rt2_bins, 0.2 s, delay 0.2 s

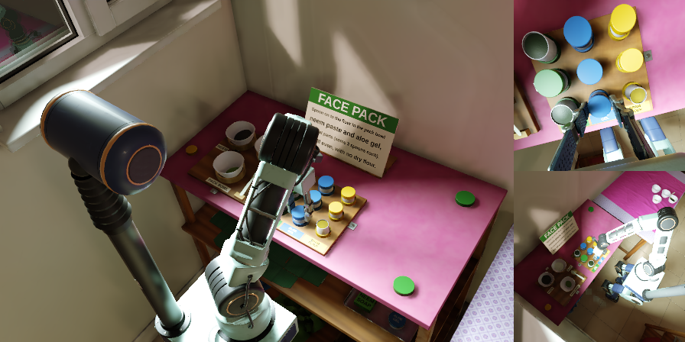R 394 100 46, 1 -1 -100, 0 -100 1, 47. Base. Camera -275 -462 1146, 48 50 -72, 62 -77 -13

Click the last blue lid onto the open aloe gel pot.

0 128 128 131 129 128 128 187 128 128 128
